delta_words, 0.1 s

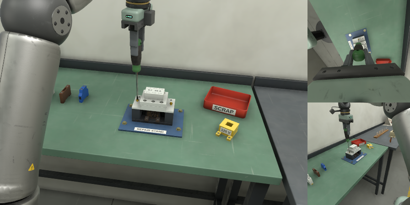R -37 295 750, -1 100 0, 34 0 94, 31. Camera 535, 2 54 84, 100 -4 0

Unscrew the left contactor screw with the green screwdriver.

R right 1 down 3 away 1 ccw 30 close 9
